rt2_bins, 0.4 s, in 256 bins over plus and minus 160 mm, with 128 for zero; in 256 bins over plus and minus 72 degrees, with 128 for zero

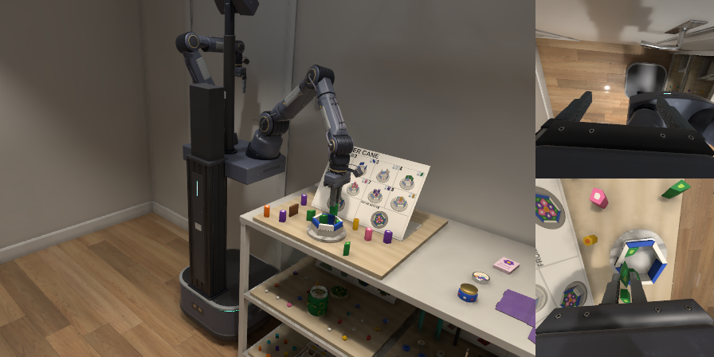R -88 -655 138, -1 0 -100, -100 0 1, 17. L 269 267 400, 0 0 -100, 0 -100 0, 110. Base. Camera -1333 -1413 776, 70 62 -36, 67 -74 4

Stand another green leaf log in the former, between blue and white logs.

0 128 128 123 128 128 130 226 128 128 128 128 128 128 0 128 128 128
